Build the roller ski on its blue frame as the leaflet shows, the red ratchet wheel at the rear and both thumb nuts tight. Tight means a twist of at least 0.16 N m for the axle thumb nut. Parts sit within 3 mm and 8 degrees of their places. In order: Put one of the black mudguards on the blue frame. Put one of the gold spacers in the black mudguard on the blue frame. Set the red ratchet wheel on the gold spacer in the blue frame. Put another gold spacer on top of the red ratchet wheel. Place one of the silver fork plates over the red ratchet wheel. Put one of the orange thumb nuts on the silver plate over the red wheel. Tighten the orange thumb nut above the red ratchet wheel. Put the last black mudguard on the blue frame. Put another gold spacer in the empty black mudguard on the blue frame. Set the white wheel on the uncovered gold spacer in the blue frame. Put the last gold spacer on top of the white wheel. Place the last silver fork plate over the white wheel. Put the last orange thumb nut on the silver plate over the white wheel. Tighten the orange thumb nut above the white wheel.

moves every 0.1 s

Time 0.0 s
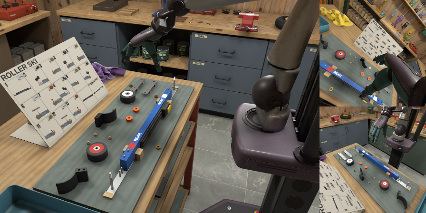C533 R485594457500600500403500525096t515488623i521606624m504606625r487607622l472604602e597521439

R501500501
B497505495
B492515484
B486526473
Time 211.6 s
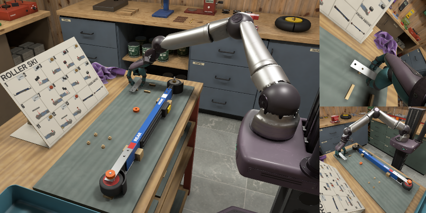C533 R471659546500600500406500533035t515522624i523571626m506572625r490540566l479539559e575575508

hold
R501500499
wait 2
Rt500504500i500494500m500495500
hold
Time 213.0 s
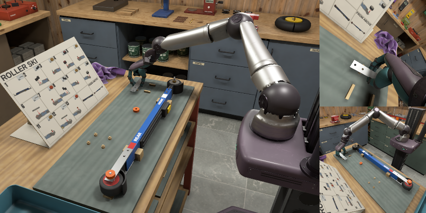C533 R471659546500600500405500533022t515526624i524563625m506564625r490540565l479539558e575576508

Rr500500497
Rr500500497l501501498
Rl500500498
Rt502514496r500500497l500500498
R500499498r500500497l500500498
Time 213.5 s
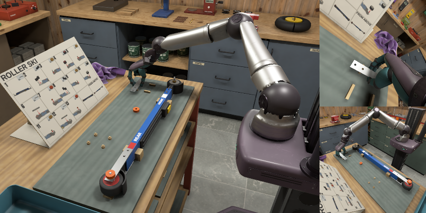C533 R471659546500600500405500533021t515527624i524563626m507564625r491540560l479539555e575576508

hold
Rr499501498l500501498
hold
hold
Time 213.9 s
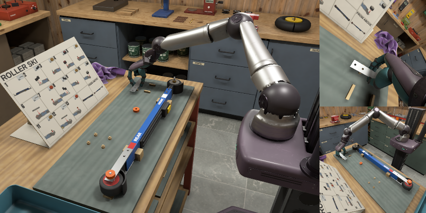C533 R471659546500600500405500533021t515527624i524563626m507564625r490541558l479540552e575576508

R500495499r500501498l500501499
R502490498
R507481495
R515474491
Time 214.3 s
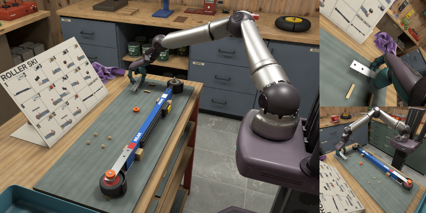C533 R472656545500600500405500533021t515527624i524563626m507564625r490542556l478541551e575574507

R527470485t503514496i498491497r500502499
R539470479
R548472474e546465484
R554474471
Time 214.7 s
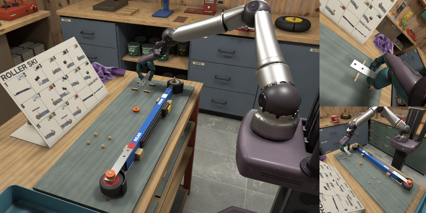C533 R484646539500600501406499533021t516527624i523563626m507563625r490543556l478541551e586563503

R556476470
R556478469
R553481470
R549486473
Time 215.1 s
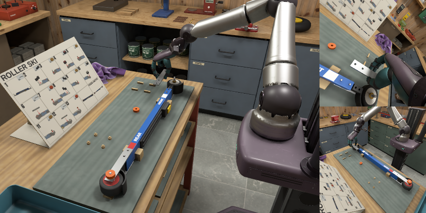C533 R500640530500600501406499533021t516527624i523563626m506563625r490543555l478541551e603552494

R538494479
R526502486
R514506492t501515497
R506506496
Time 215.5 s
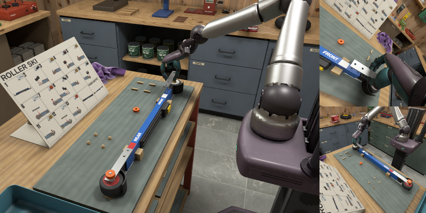C533 R511640525500600500406500533021t516527624i523563626m506563625r490543555l478541551e611548489

R502504498
hold
hold
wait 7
R501500500499500500500
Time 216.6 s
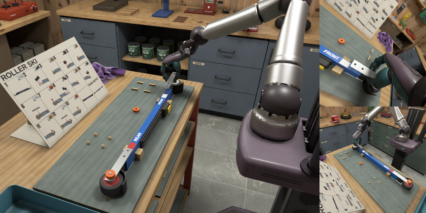C533 R511641525500600500405500533021t516527625i523563626m506563625r490543555l478541551e611548489

R501502500498500500500
R501504501497500500500t500515496i499492498m499495499
R501505500496500500500
R501506500
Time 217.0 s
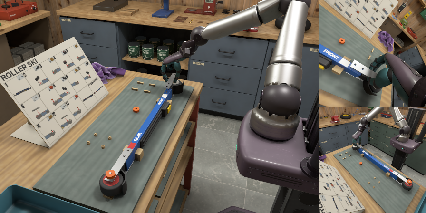C533 R511642525500600497405501533021t515527624i523563626m506564625r490543555l478541551e612550491

R501506499
hold
R500503499
Re502504502
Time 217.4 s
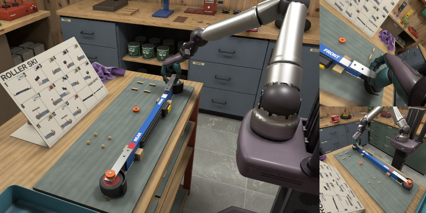C533 R511643525500600496405501533021t515527624i523563626m506564626r490543555l478541551e612551492

hold
hold
hold
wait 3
R501498499499500501500
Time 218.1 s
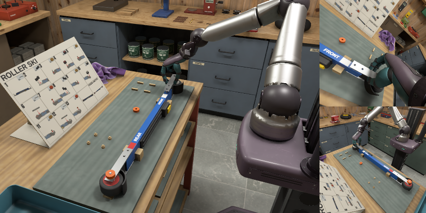C533 R511644525500600496405502533021t515527624i523563626m506564625r490543555l478541551e612552492

R501496499
R501494499497501502500
R500492500497501502500t503515496
R500493500497501502500
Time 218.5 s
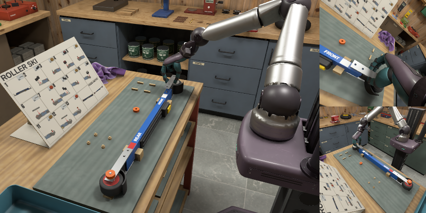C533 R511642525498600493406501533021t515527624i523563626m506564626r490543555l478541551e614553493

R500494499497501502500
hold
hold
R501499499
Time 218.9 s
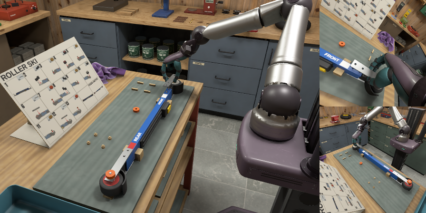C533 R511641525497600491406500534021t516527624i523563626m506564626r490543555l478541551e615554493

R501499499
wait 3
R501500499503500500500
R501501498505499500500
R501502498507499499500
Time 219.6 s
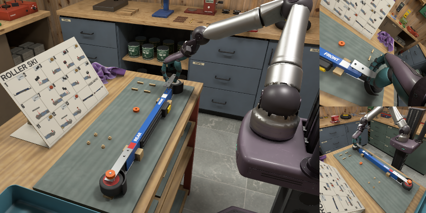C533 R511641525497600493406499534021t516527624i523563626m506564626r490543555l478541551e615553492

R501503498507498499500t501515496
R500504498505499499500
R500505499
R500504499
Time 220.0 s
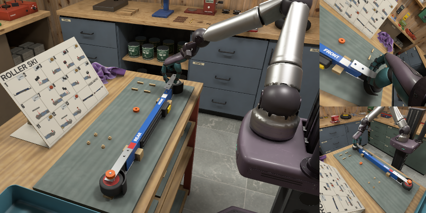C533 R512642525498600499405498533021t515527624i523563626m506564626r490543555l478541551e613551491

R500503499
hold
hold
hold
hold
